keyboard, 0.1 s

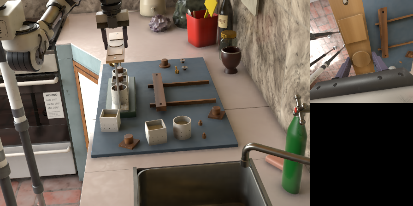R -169 534 1441, 2 100 0, 100 -2 5, 59. Base. Camera 767, -3 48 88, 100 6 0

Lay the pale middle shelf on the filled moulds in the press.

> d1 f3 x10
